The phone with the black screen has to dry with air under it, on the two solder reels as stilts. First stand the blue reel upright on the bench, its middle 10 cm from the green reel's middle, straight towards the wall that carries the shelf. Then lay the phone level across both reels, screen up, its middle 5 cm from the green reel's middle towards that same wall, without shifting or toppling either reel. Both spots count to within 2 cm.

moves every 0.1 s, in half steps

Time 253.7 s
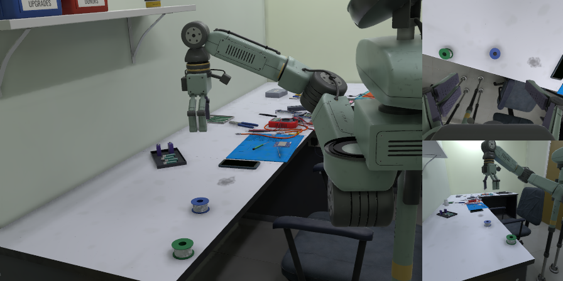C517 R489581557500600500516500599120e567560539

R500500500500500500490
R499510502500504500500e506496499
R496526502500508500480e512490496
R492548505500516500500e513498499
R490568508500524500481e513518506
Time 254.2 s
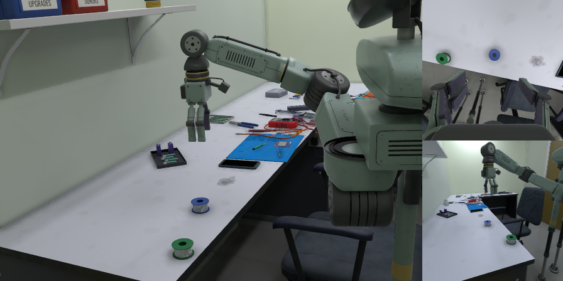C517 R488588558500600500525500597097e569559538

R489584510500528500500e509532513
R487590509500530500485e508538514
R486592508500530500500e506538513
R487594509500532500500e504538512
R490586508499530502500e503536511
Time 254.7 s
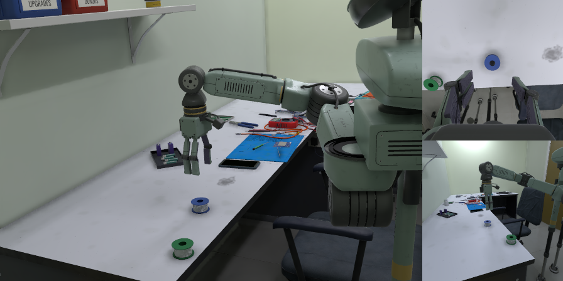C517 R484613560501600500552500586078e571569542

R491580506499528502500e504534509
R492564505502520501500
R495550504502514501500
R499528502500508500500
R500514500
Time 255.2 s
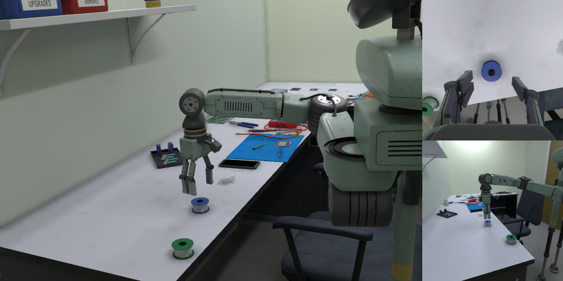C517 R483626561500600500564500577078e571576544

hold
R500500500
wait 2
R500504500
R497522501
R496542500
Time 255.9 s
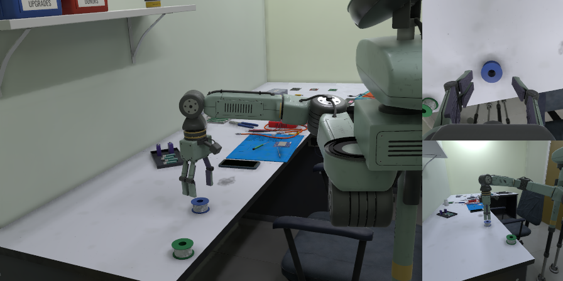C517 R483629561500600500564500577078e571577544

R496552500e502522504
R498550499500500500467e502522504
R500536500e503514502
R500526500
R500514500
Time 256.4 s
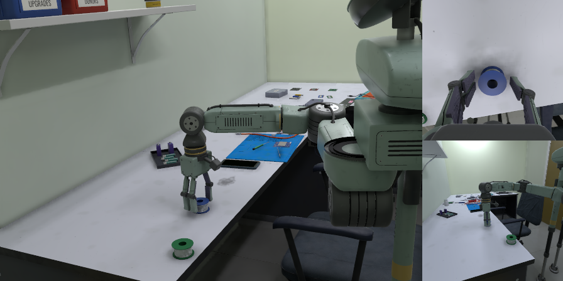C517 R482640561500600500564500577066e571582545

hold
hold
hold
hold
R500498500500500500492
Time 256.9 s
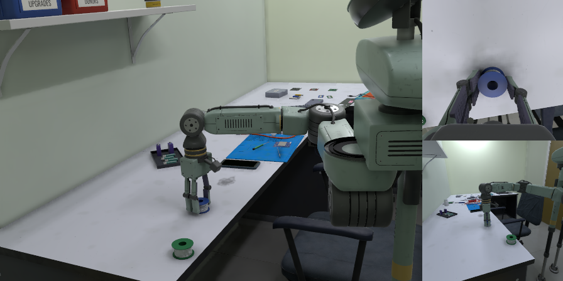C517 R482640561500600500564500577051e571582545

hold
hold
hold
R500478500500502500500
R498456496500508500500
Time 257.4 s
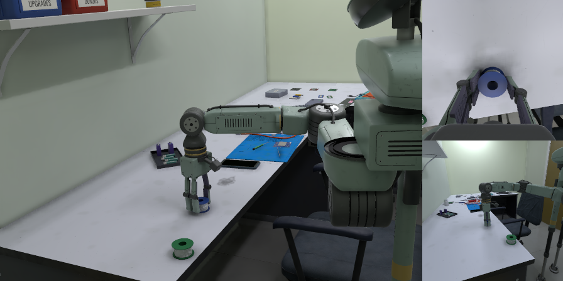C517 R482639561500600500564500577051e571582545

R486444477500520500500
R472444454500530500500e478464493
R458462436500534500500e467464493
R453486425500536500500
R448498420500538500500
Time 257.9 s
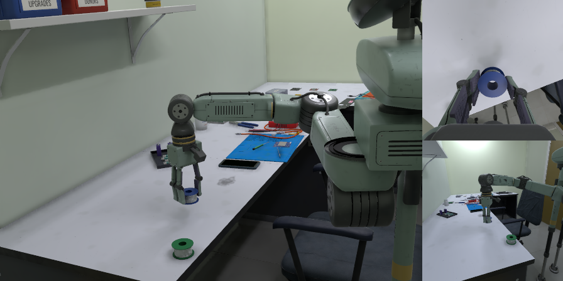C517 R474628548500600500582500557051e564574543

R450500419499538502500
R450498419499536502500e449484491
R448500418500536500500e444480488
R447502419500536500500e440484486
R450502421499536502500e443488485
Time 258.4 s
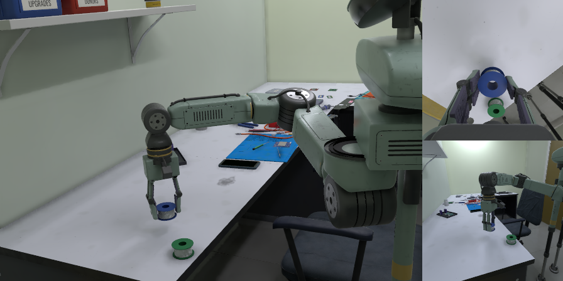C517 R460628526500600501596500526051e549570541

R454508426499534502500e446492485
R457516433499532502500e444498484
R471522456500524500500e464504489
R484524476499514502500e479508496
R493516489499506502500e493506500
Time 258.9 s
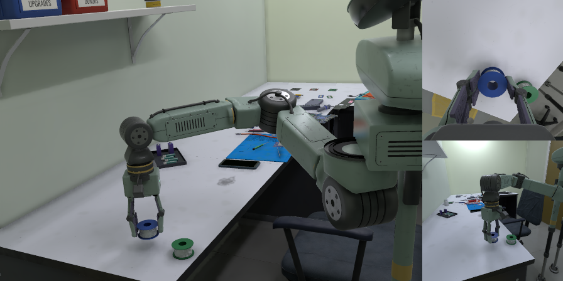C517 R451633512500600500600500502051e537570538

hold
hold
hold
hold
R501512503
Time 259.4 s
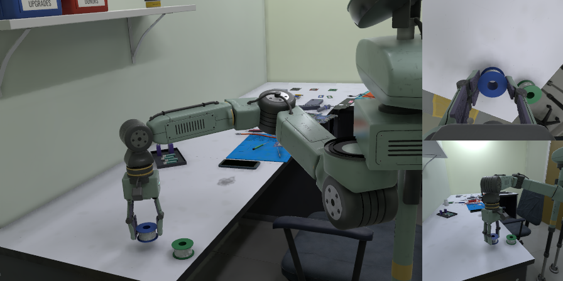C517 R450633511499600500600501501051e537570538

R501526503
R500530500
R500522500
R500516500
R500512500500500500517
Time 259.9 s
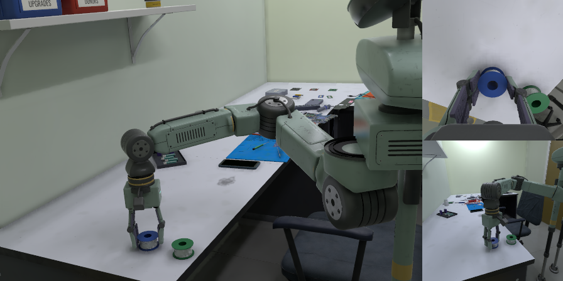C517 R450640511500600500600500501051e537573539

R500508500
hold
hold
hold
hold
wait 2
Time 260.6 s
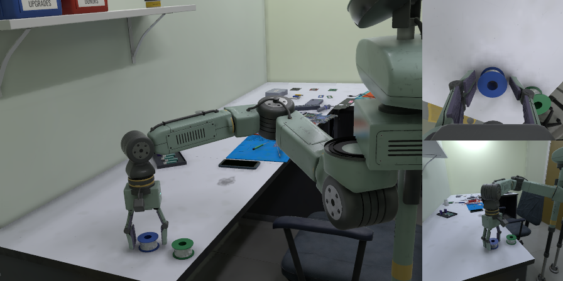C517 R450641511500600500600500501068e537574539

R500478500
R502454504500502500504e506474494
R511438521501512503500e524462496
R521438542503526507500
R534458566503534507500
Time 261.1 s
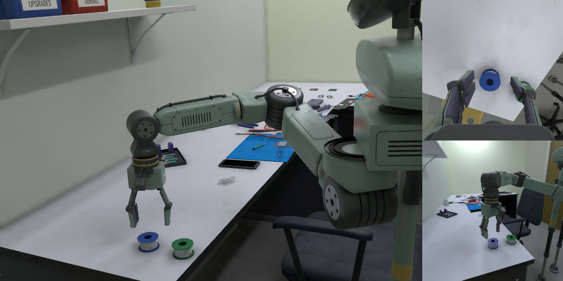C517 R454628518496600502599504488072e542567538

R544484584502536508503
R547498594504536509500e577496513
R547500591504536509500e575496509
R549500592503536511500e574500506
R547500594501536510503e571504504
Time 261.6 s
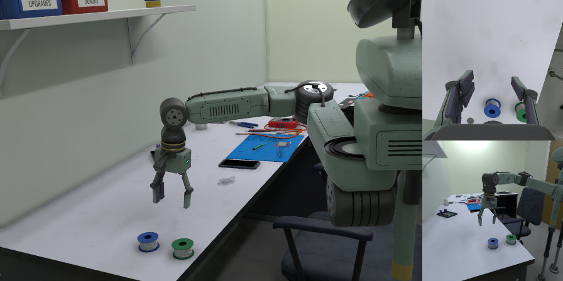C517 R466627542489599506589513456076e562567541

R546500593501536510500e563506502
R547500591500536512500e559508500
R547500591500536512500e558510498
R547500594500536512504e554508496
R546500593500536512500
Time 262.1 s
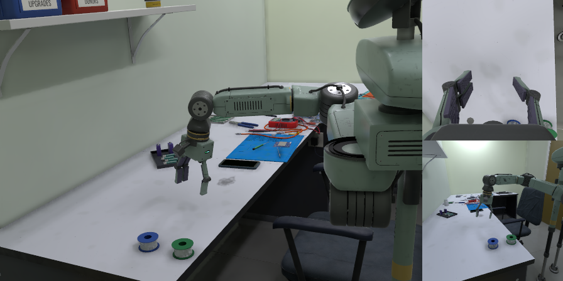C517 R479627567481598511568521429082e578569541

R549500592499536513500
R545500590499534513500
R547500594497534512505e533514497
R547500591496534514500e528512496
R549500592496536514500e525516497
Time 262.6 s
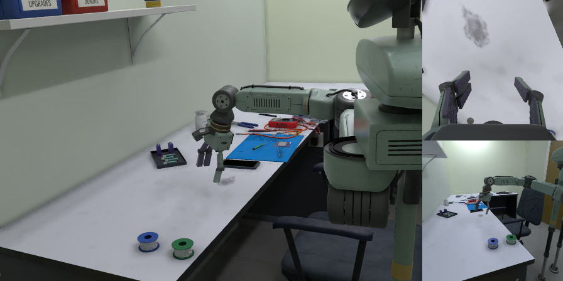C517 R492627592473595515538525411087e588573540

R547500591496534514500e520520498
R546500593496534514500e512518500
R545500590496534514500e505520503
R547500591495534516500e498520506
R547500591495534516500e494518506
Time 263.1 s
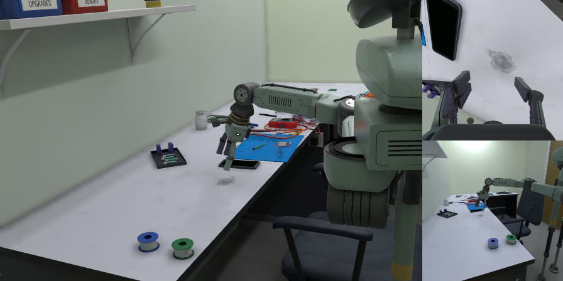C517 R505627617465592519504522403087e590579541

R547500591493534515500
R545500590492532516500
R545500590492532516500
R543504586492532516500
R539506581493528515500
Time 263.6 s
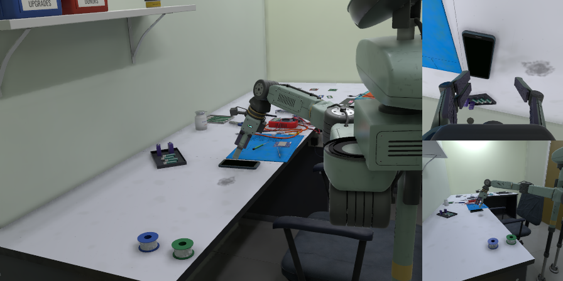C517 R517627641458588523473512405087e581585544

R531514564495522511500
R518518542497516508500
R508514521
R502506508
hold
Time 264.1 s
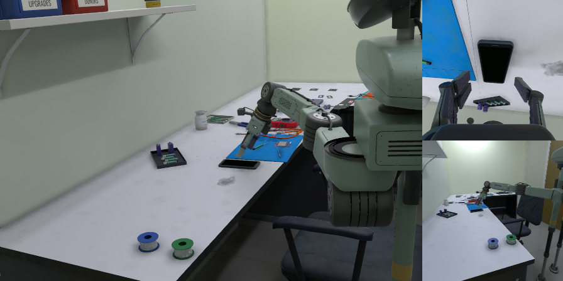C517 R521630649456586525463508407087e568588546

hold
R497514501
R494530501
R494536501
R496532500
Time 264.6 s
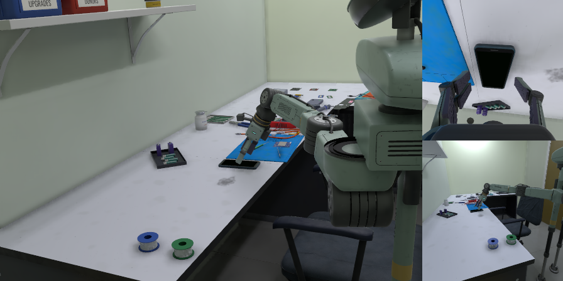C517 R520636649456586525463509407087e569591546

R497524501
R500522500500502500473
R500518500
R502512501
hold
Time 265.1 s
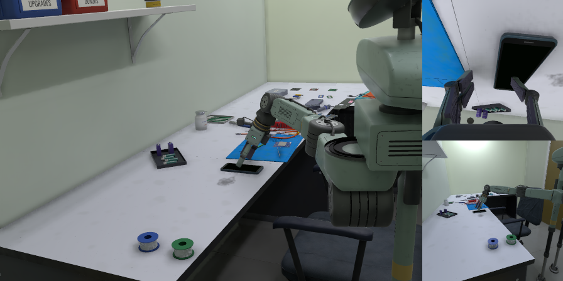C517 R520639649456586525463508408073e570593546

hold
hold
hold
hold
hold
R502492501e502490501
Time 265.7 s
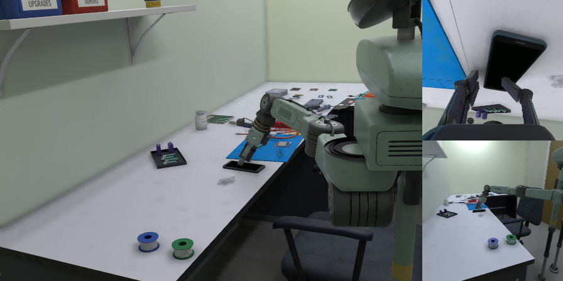C517 R520640649456586525463508408057e570593546

R502480501499500497526e498480496
R502472497495506492500e479472499
R502476489490514486500
R506484483487518480500
R508486476487518480500
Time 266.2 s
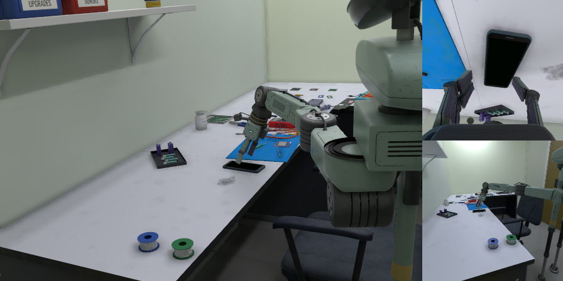C517 R521635647467591523456506411084e565587546

R510496473487518483500
R509502475491516485500
R505502482495510490500
R501500491
hold
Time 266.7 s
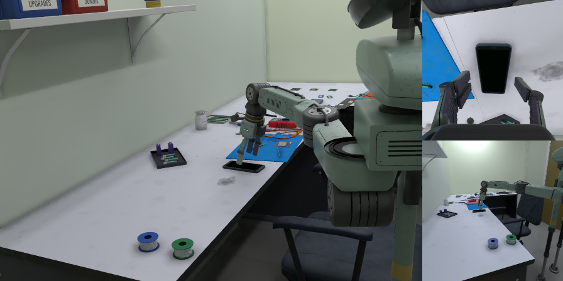C517 R523634641479596519446506416087e567584545

hold
hold
R496512502
R495526504498498499500
R496530502
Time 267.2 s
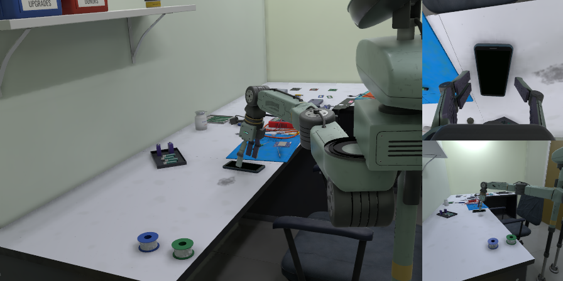C517 R522638642480596518447505415087e565586546

R497524501500500500473
R500516500
R500512500
R500508500
hold
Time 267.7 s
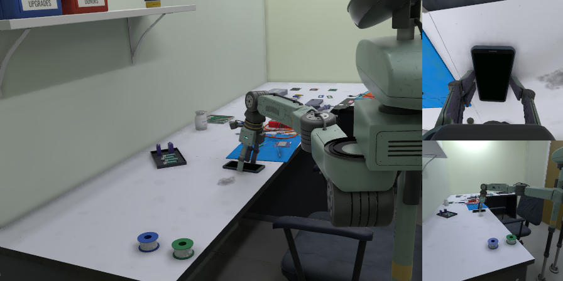C517 R522641642479596519447505415070e566588546

hold
hold
hold
R500482500499496502500
R498464499499492502500
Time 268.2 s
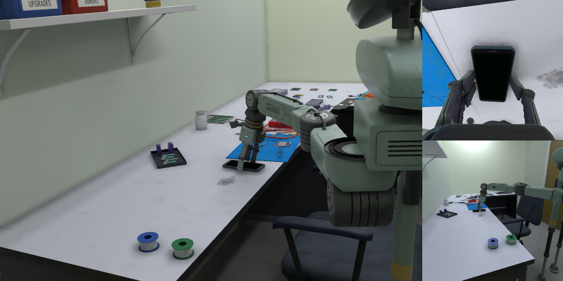C517 R522639642478596518449504414069e565587546

R494448487500482500500
R490446475501474498500
R490460468500476500500
R489482469499480502500
R493494481
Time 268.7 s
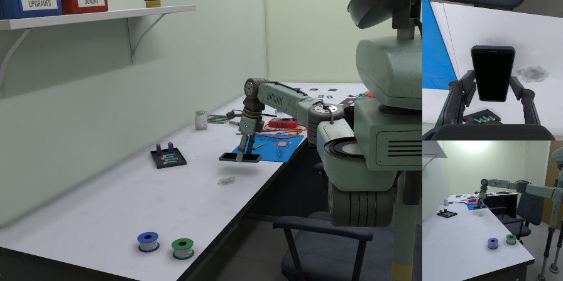C517 R519630635476596514466505406069e570583545

hold
R498498499500500500500
R500500500
hold
R499500497500498500500
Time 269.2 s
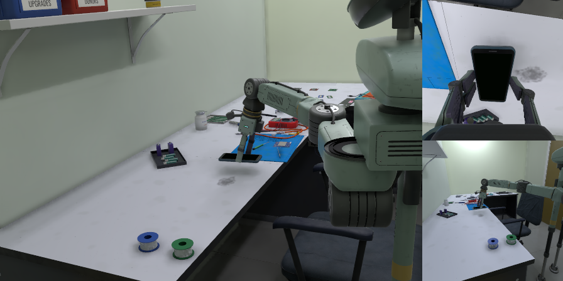C517 R519630635476596514466505406069e571583545

R492498483500488500500e513490499
R485496467500476500500
R483494456500468500500
R479494447500464500500
R477494446499462502500
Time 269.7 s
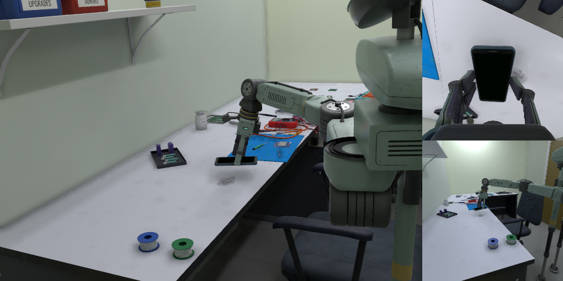C517 R514629624473596508492506401069e578581544

R476494447499462502500
R478496448498462499500
R476496447498462499500
R476494447499462502500e507494500
R476494447499462502500
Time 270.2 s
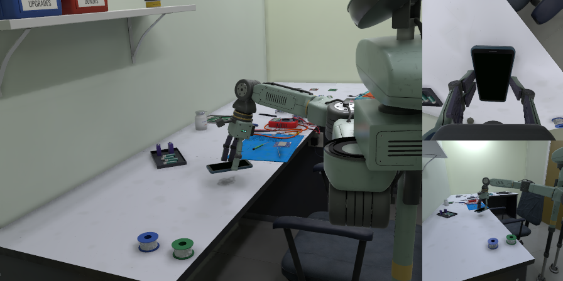C517 R508628610472596497527505404069e583582543

R476494447500462500500
R475496446500462500500
R475494446498462499500
R476494447498464499500
R475494446499462502500e494496501
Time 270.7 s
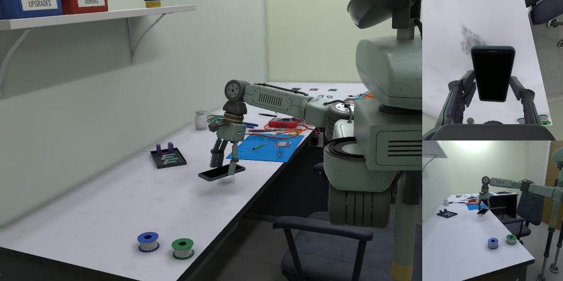C517 R501627595475596488559505419069e583582543

R474494448499462502500
R475494446500462500500
R475496446500464500500
R475496446498464499500
R475496446498462499500
